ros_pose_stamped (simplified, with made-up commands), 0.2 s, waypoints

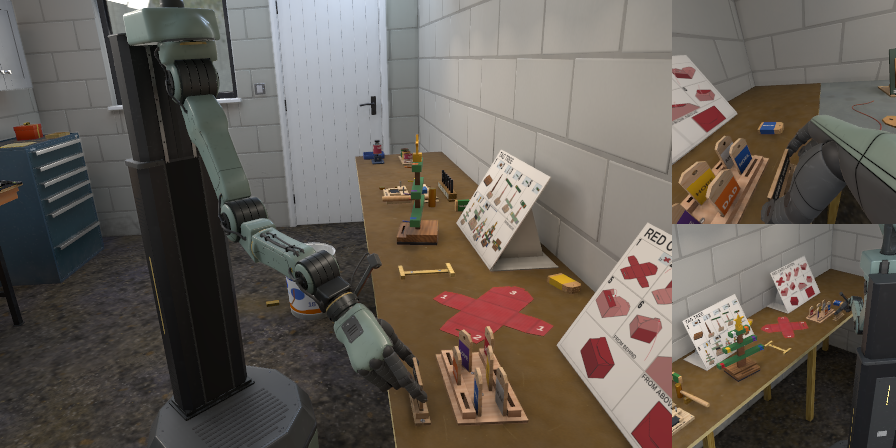R 862 -56 58, 46 49 -74, 73 -69 0, 51, tips 20 8 149, 19 104 150, 8 52 81, -13 49 72. Base. Camera 1334 -640 601, -71 63 -32, 68 73 -6
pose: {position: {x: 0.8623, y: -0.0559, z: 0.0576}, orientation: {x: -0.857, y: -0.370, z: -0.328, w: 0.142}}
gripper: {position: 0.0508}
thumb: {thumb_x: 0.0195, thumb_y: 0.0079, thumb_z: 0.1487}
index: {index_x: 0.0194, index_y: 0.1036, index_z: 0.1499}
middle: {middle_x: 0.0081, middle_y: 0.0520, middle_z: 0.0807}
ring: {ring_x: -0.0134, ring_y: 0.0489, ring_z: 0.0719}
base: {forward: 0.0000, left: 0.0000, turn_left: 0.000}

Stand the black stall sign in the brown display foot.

pose: {position: {x: 0.8622, y: -0.0559, z: 0.0673}, orientation: {x: -0.858, y: -0.369, z: -0.328, w: 0.143}}
gripper: {position: 0.0362}
thumb: {thumb_x: 0.0199, thumb_y: 0.0236, thumb_z: 0.1480}
index: {index_x: 0.0206, index_y: 0.0881, index_z: 0.1491}
middle: {middle_x: 0.0081, middle_y: 0.0519, middle_z: 0.0774}
ring: {ring_x: -0.0134, ring_y: 0.0495, ring_z: 0.0702}
base: {forward: -0.0002, left: 0.0000, turn_left: 0.000}
